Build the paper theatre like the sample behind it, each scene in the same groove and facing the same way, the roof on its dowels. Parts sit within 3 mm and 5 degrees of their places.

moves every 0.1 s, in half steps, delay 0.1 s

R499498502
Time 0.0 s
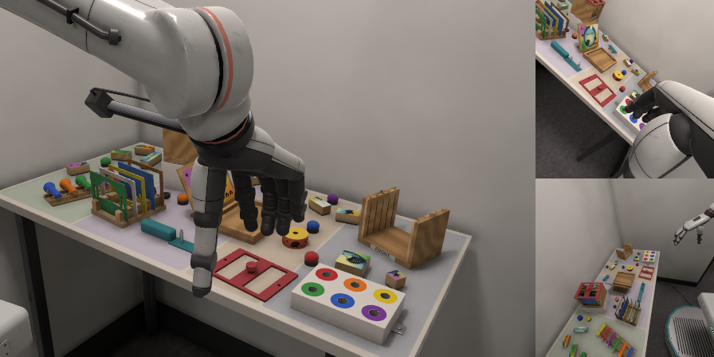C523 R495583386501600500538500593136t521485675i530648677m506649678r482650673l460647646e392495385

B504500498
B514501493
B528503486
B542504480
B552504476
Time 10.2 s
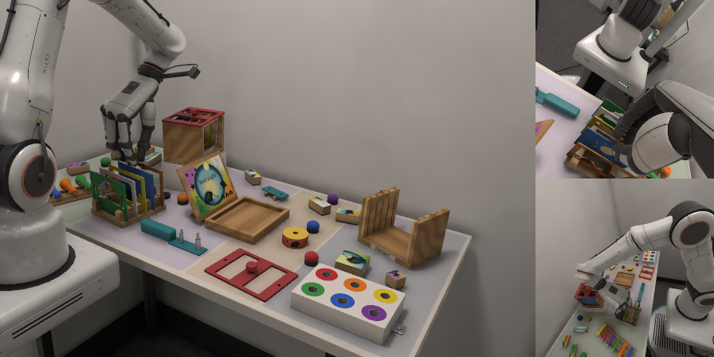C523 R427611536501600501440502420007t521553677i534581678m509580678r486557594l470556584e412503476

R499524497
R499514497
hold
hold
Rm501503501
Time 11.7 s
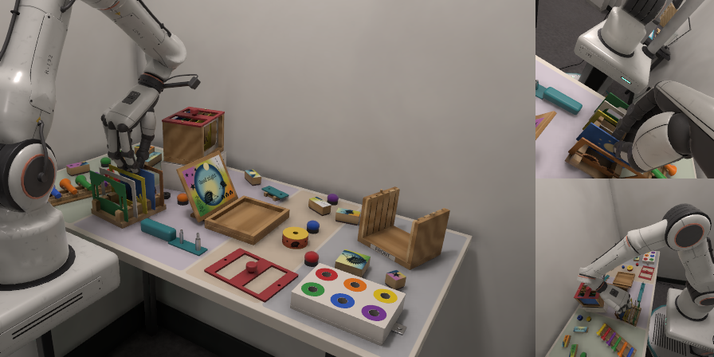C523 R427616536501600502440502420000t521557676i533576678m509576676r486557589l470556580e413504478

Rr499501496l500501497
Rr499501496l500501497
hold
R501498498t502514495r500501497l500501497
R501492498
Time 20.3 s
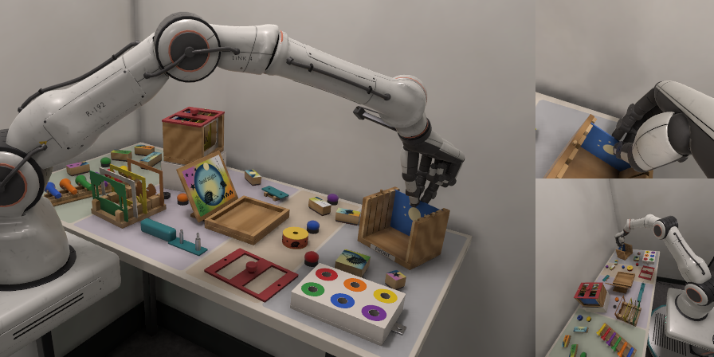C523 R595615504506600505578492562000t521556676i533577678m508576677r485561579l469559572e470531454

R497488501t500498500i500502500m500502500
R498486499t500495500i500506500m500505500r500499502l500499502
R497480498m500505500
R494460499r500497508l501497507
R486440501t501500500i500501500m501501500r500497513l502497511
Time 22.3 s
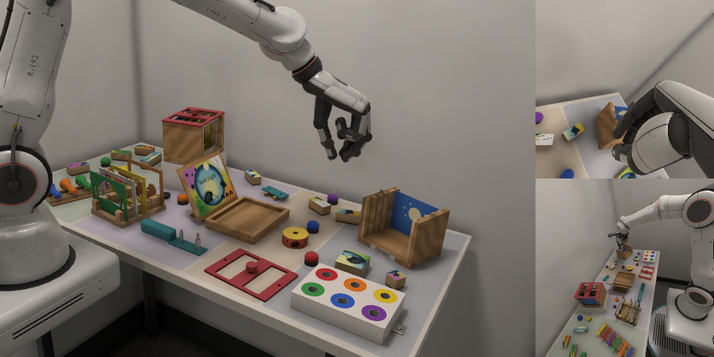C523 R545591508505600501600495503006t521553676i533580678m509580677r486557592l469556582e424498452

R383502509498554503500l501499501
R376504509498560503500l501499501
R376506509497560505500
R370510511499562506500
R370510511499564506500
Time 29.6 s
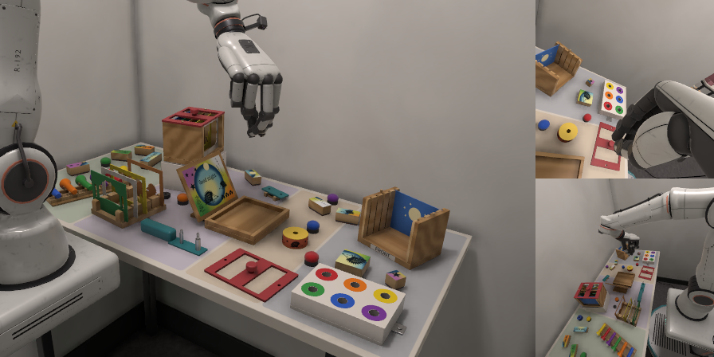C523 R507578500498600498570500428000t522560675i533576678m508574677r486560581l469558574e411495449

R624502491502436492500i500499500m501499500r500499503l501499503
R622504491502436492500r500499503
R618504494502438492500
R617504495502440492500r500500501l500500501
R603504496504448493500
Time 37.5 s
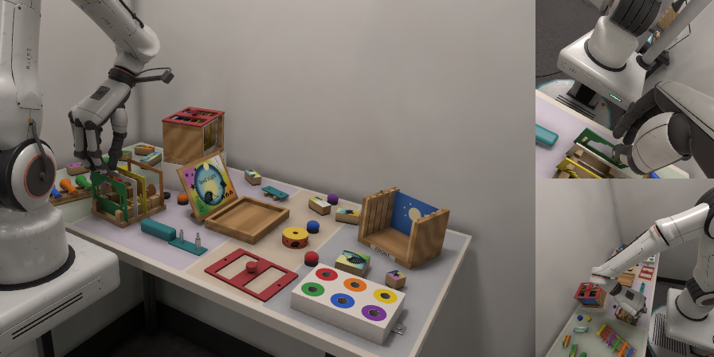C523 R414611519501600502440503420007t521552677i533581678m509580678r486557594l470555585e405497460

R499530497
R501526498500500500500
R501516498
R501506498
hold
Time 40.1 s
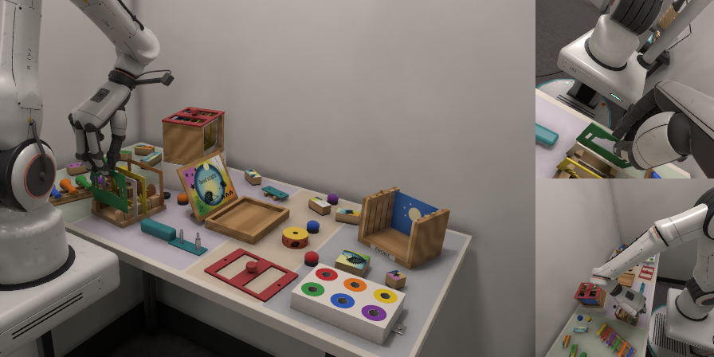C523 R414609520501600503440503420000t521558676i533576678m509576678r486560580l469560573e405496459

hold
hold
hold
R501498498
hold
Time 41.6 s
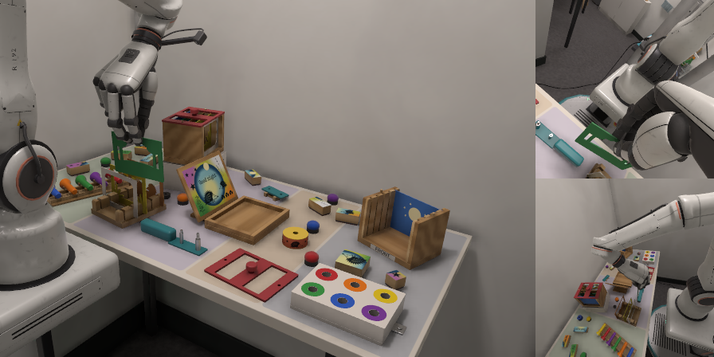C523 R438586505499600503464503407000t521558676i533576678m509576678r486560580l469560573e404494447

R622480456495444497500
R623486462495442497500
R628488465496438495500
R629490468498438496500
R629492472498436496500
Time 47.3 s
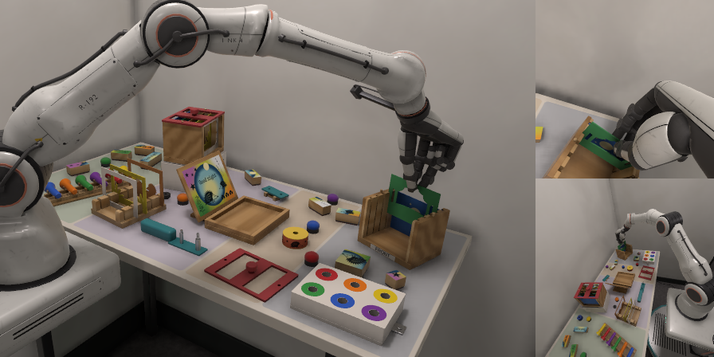C523 R591607501504600502578496562000t521558676i533576678m508576678r486561579l469560572e466526453

R496528500
R496510500
hold
hold
R498498499t500507498i499497499m500496498
Rt500501500i500501500m500501500
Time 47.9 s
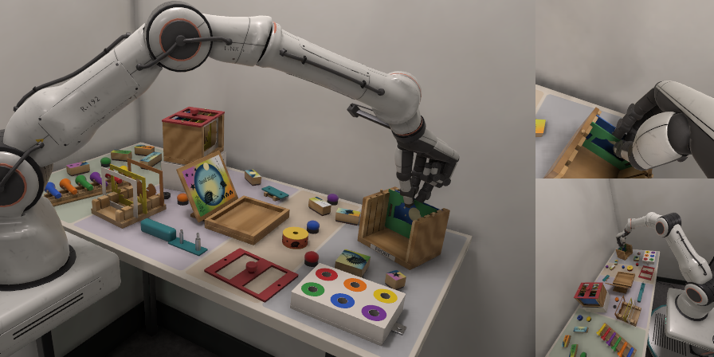C523 R591615501504600502578495562000t521558676i533576677m508576677r486561579l469560572e467527453

R497496498t500499500
R494494499t500499500i500502500m500502500
R494490499t500498500i500502500m500502500
R495488497t500497500i500503500m500503500
R495484497t501494500i500505500m500505500r500500504l501497503
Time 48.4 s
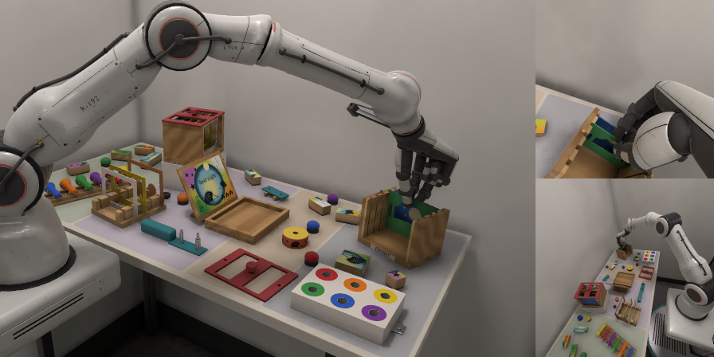C523 R590614501504600502578495562002t520556677i533579678m508579678r486561579l469560572e467527453

R494480499m500505500r500498505l500498504
R485470502m501503500r500497510l501497508
R470460508498502499500t500501500i500498500m501498500r500497511l501498510
R445456514498512499500t500505499i500499500m500499500r500499508l501499507
R423462519499522502500t501511497i500497499m500496498r500500501l501500501
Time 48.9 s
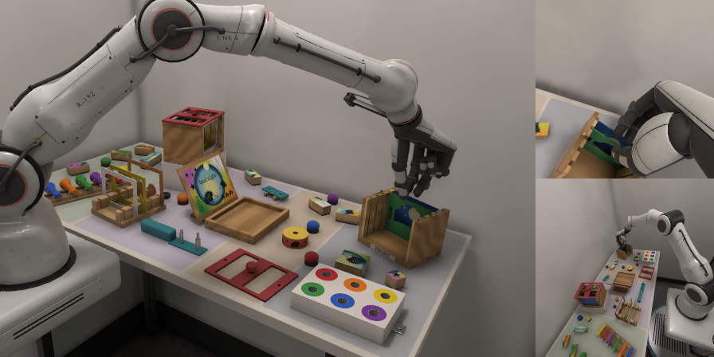C523 R586606502505600502580495560010t521551677i533583678m509583678r486557592l470555583e460519453

R420472520499528502500t500501500i500501500m500499500r500500501l501500501
R427478517499528502500t500504499i500498499m500497499r500500499l500500499
R437484516499528502500t501507498i499496499m500496499r500500496l500501497
R441484513497528501500t500496501i500500501m500500501r500500501l500500501
R445488514496526502500t500496501i500503501m500502501l501500502
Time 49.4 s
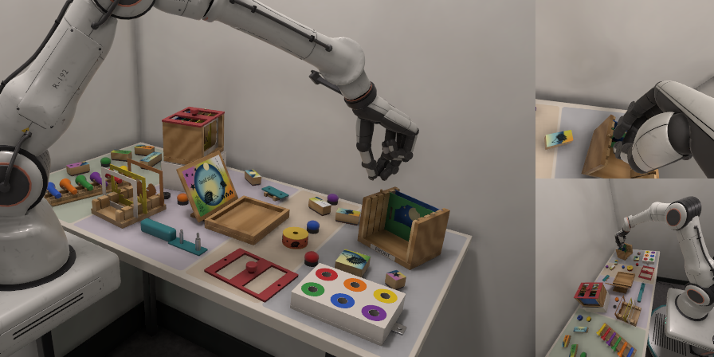C523 R567600507504600502592495538000t522561674i533579677m509578676r486557590l469556582e442506454

R445488514498526503500t499492502i501501501
R445490514499526502500
R441490513497528501500
R434490517496534502500
R426490519498538503500
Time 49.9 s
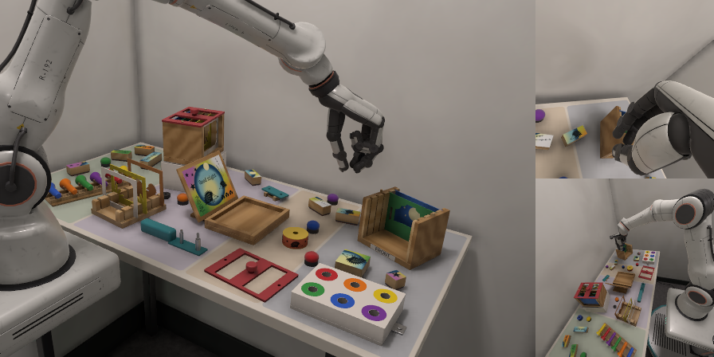C523 R552598511504600500599496513007t521553676i534581678m509581677r486557594l470556584e430501455

R414490523499546502500
R401490525499554502500
R393490527497558501500
R390494528498560503500
R388496528498562503500
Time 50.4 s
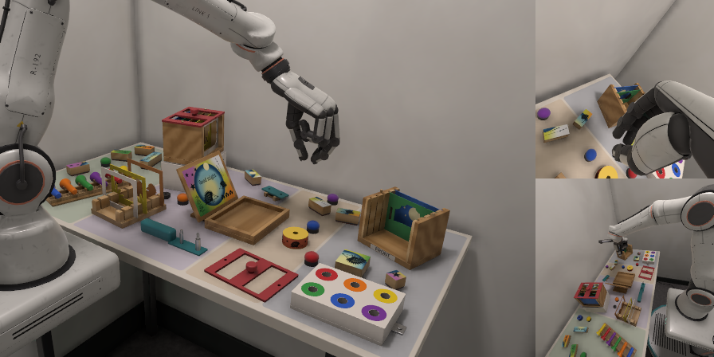C523 R527596518504600500594497466007t521552676i534581678m509581677r486557594l470556584e420498458

R387498530497564505500
R384500531499564506500
R381504531500566504500
R382506530500566504500
R379508530501568505500
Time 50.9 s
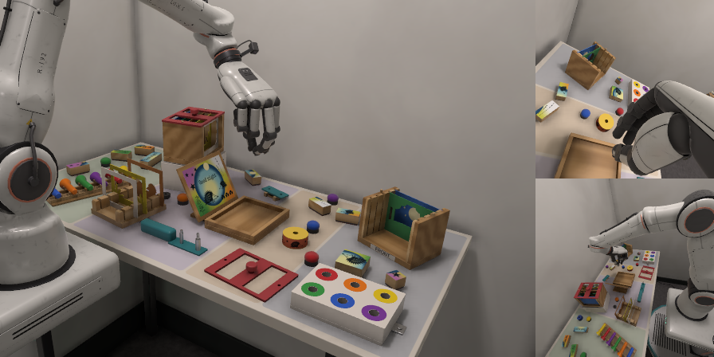C523 R495596526503600500558498419007t521552676i534581678m509581677r486557594l470556584e418501468

R378510529501570505500
R382512530501568505500
R379516530501570505500
R379518530501570505500
R380522529502570504500
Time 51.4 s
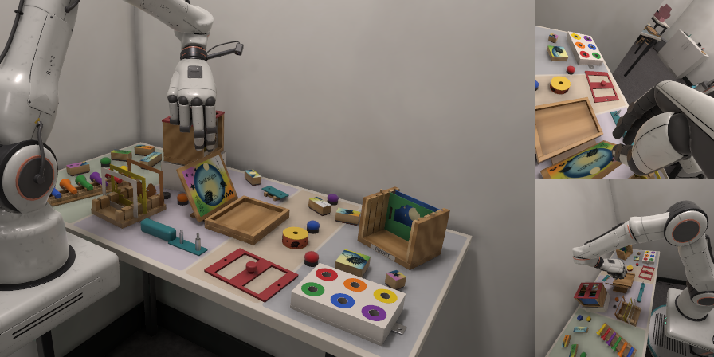C523 R463599534502600501497501400007t521552676i534581678m509581677r486557594l470556584e417505478

R384526526502568504500
R391528526502562504500
R408528522502552504500
R431528514502536504500
R454526510504520505500
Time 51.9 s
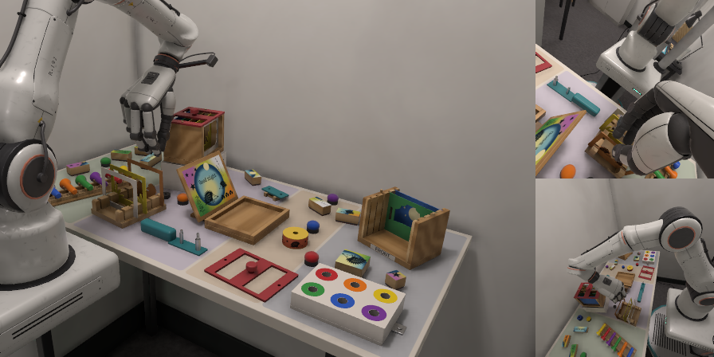C523 R437606541504600500448502415007t521552676i534581678m509581677r486557594l470556584e415506481

R476520504504510505500
R493512500
hold
R501500498502500501500
hold
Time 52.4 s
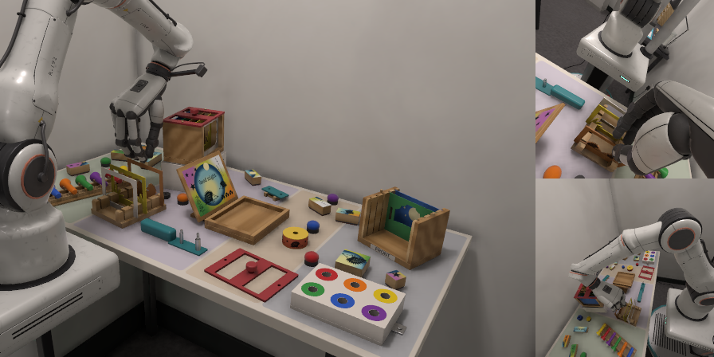C523 R431610543502600502440502420007t521552676i534581678m509581677r486557594l470556584e414506481

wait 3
R502500497
R503500495
hold
R502498497
hold
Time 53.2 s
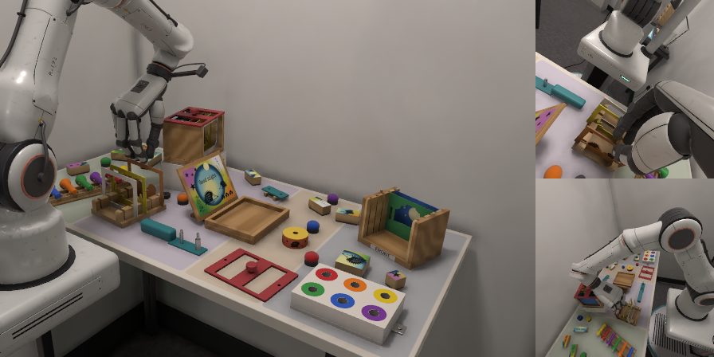C523 R431611543502600502440503420007t521552676i534581678m509581677r486557594l470556584e414506481

hold
R499504495
R497510493
R499518495500498500500
R500524496
R499522497
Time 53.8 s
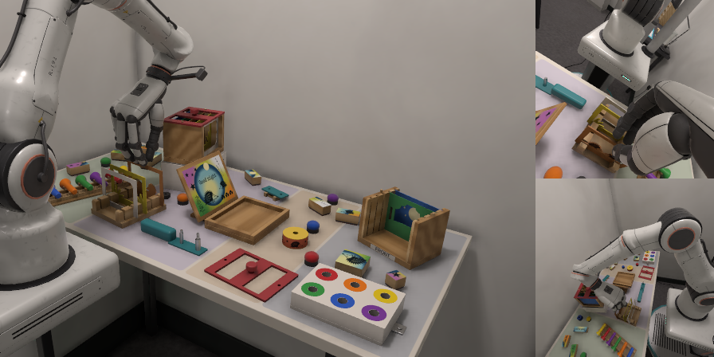C523 R431614542502600502440503420007t521552676i534581678m509581677r486557594l470556584e415507482

R499514497
R499506497
hold
hold
R502498497t500503500i500497500m500498500
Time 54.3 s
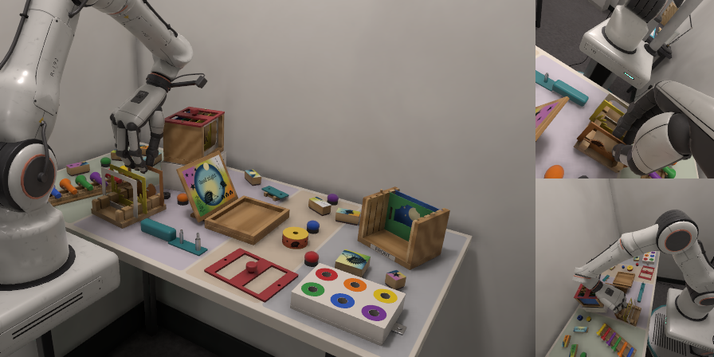C523 R431617542502600502440503420007t521552676i534581678m509581677r486557594l470556584e415507483

Rt500505500i500495500m500496500
Ri500495500
Rt500504500i500495500m500496500
Rt501500500i500499500m500499501
Rt501506498i499497499m500499499r500500499l500500499
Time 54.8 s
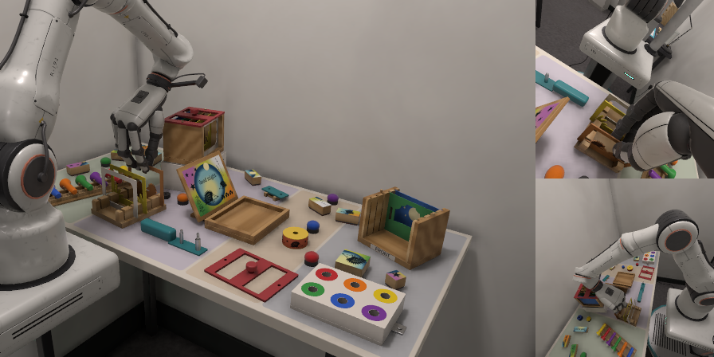C523 R431617542502600502440503420000t521555677i534576679m509577678r486557594l470556584e415507483

Rt501513495i498495497m500496497r500500496l500500496
Rt501517494i498492496m499494496l501500496
Rt501515495i498492497r500500496l501501496
Rr500500496l501501496
Rr500500496
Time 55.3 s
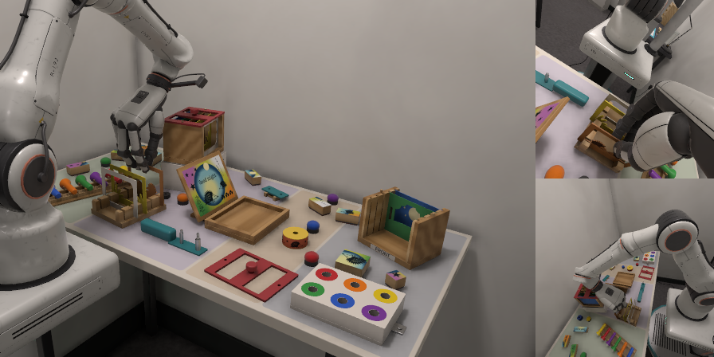C523 R431617542502600502440503420000t521558676i534576678m508576677r486557589l470557580e415507483

Rr500501496l500501497
Rr500501496l500501497
hold
R499492497r499501497l500501497
R499480497
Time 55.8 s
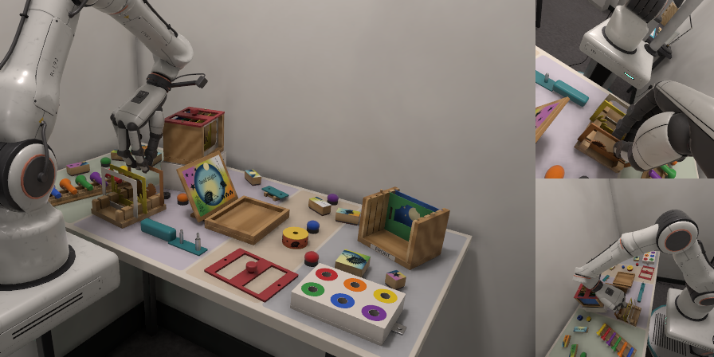C523 R431617542502600502440503420000t521558676i534576678m508576677r486558583l470558575e415507483

R501458498i498491497r499502498l500501498
R501434498
R501402498
R505382496i498492497r500502498
R523384486499498502500
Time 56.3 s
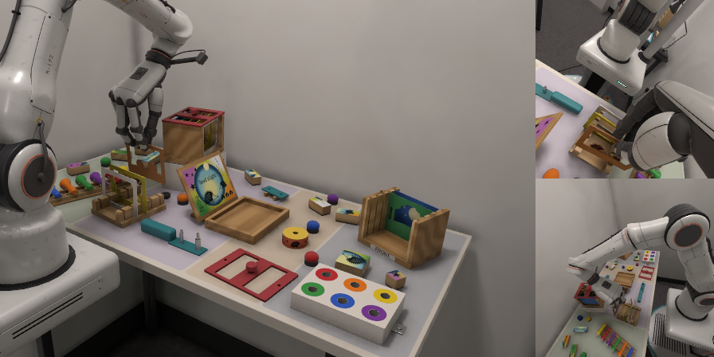C523 R432595542502600503441503420000t521558676i533575678m508577677r486560580l469559572e413503476

R544402473497494501500
R566428463497482501500
R581452455497470501500
R594468452497458501500
R604476450496448500500
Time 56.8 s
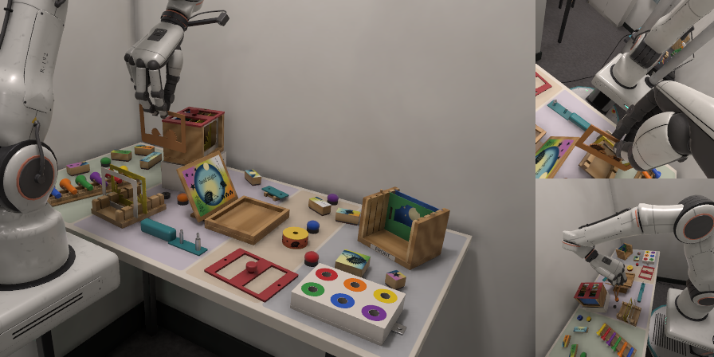C523 R447578533500600503456503410000t521558676i533575678m508577677r486561579l469559572e414501471

R611486450495442497500
R620490448495436497500
R622494447497432498500
R626496449498428496500
R622500456498430496500
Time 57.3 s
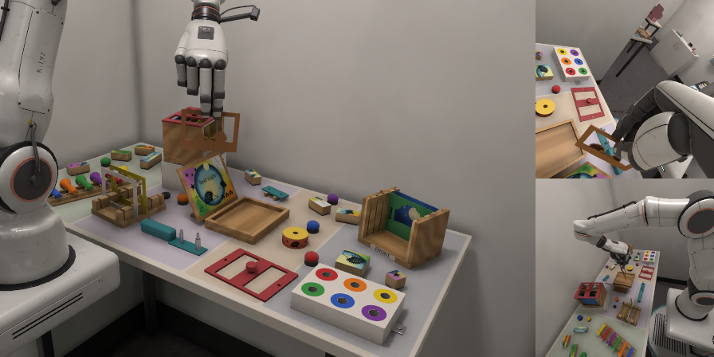C523 R479575519498600501513501401000t521558676i533575678m508577677r486561579l469559572e416500465

R617500460498432496500
R618502463499434495500
R615502464501436494500
R607504469501438494500
R607504469501436494500
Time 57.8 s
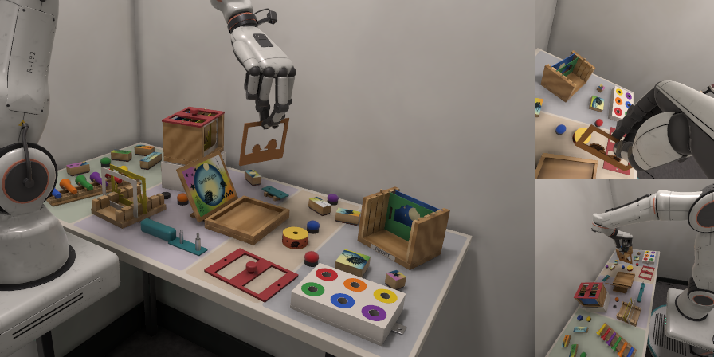C523 R510575509498600499568500426000t521558676i533575678m508577677r486561579l469559572e416497457

R606506470501436494500
R607506473501438494500
R605508477501438494500
R604510478503438495500
R598508480504444493500
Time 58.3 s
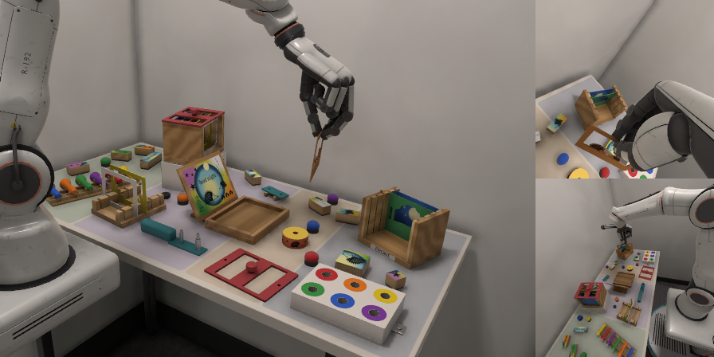C523 R542578502500600498599500483000t521558676i533575678m508577677r486561579l469559572e421497451

R587506482504450493500
R576506485504456493500
R568508487504462493500
R563506489503464495500
R562506490503466495500
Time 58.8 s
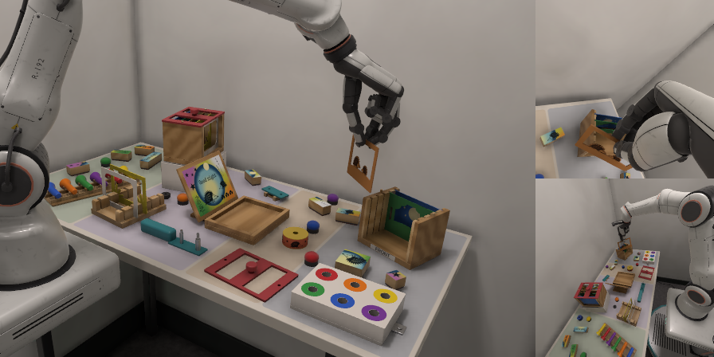C523 R563580498502600499597498523000t521558676i533575678m508577677r486561579l469559572e434502451

R562508490505466496500
R561512492504466498500
R564514494504464498500
R567516498505464496500
R558522497505472496500
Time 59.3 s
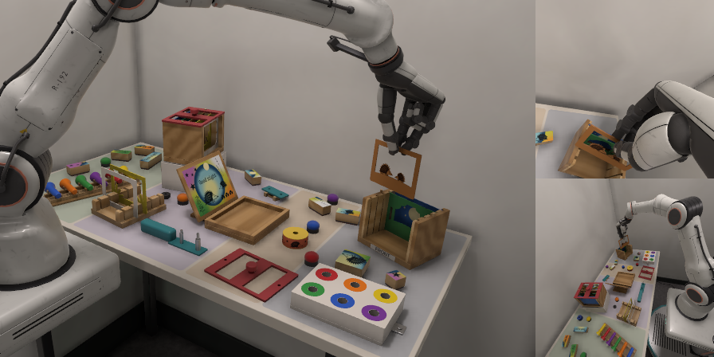C523 R578583497503600501586497551000t521558676i533575678m508577677r486561579l469559572e448509451

R545524499502480497500
R526520499
R507512500503498499500
hold
hold
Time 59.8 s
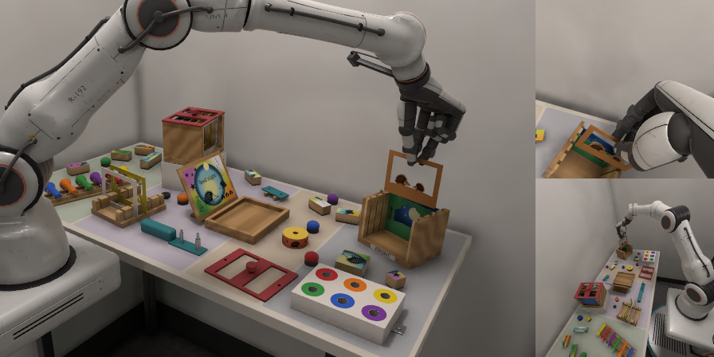C523 R587588497504600503579495562000t521558676i533575678m508577677r486561579l469559572e460519450

hold
hold
hold
R496496500
R495496501
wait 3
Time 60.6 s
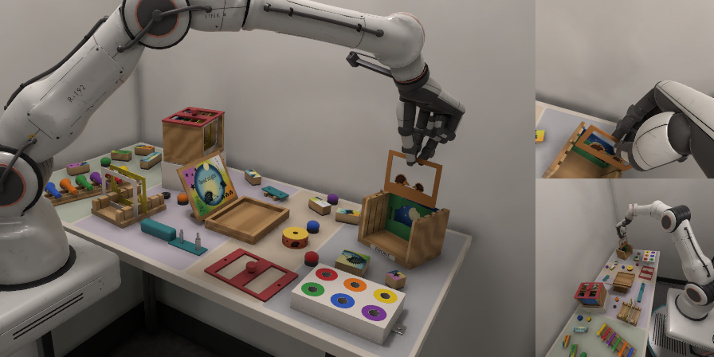C523 R587588497504600503579495561000t521558676i533575678m508577677r486561579l469559572e460518450

R496502500503504499500
R496506500507506500500
R496508500507506500500
R497508501
R497508501
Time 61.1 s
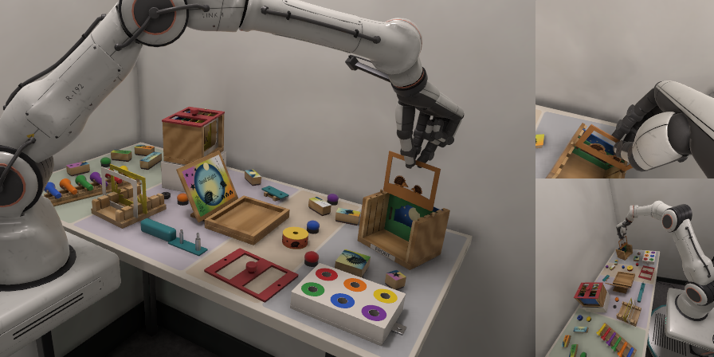C523 R586590497505600507581492558000t521558676i533575678m508577677r486561579l469559572e459517450

R496510500
R496512500t501514495m500494498
R497512501
hold
R496502500
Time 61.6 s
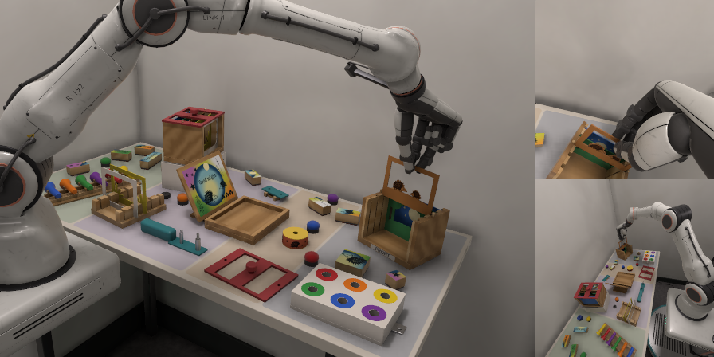C523 R587593497505600507581492558000t520558676i533575678m509577678r486561579l469559572e459518450

hold
hold
R495512501
R495528501
R493552503
R496564502
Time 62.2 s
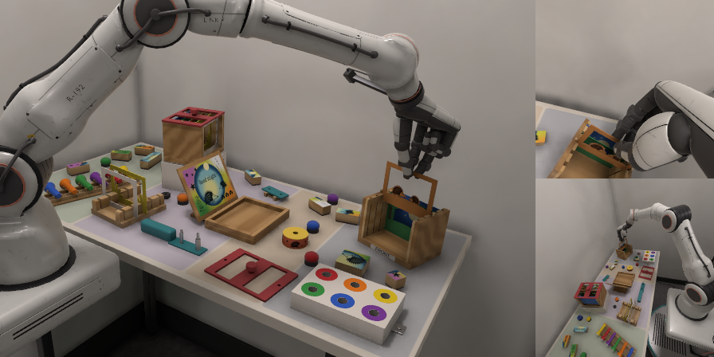C523 R586599498504600507581492558000t520558676i533575678m509577678r486561579l469559572e460518450

R496572500
R496568500
R496552500
R496530500
R496512500
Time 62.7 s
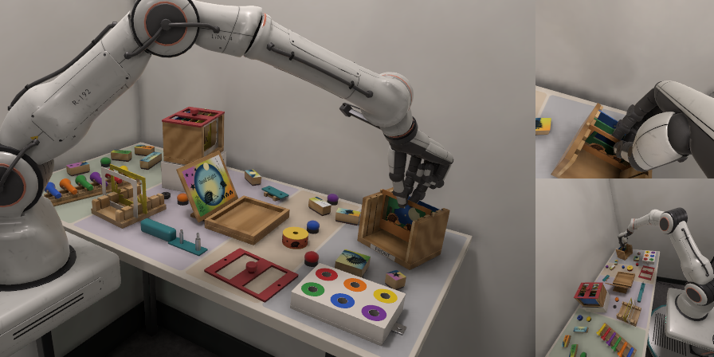C523 R586614498504600507581493558000t520558676i533575678m509577678r486561579l469559572e463521451

hold
hold
Rt501507498i499496499m500497499
R496500500t500501500i500501500m500500501
R496498500t500499500m500501500
R494496499t500499500i500501500m500502500
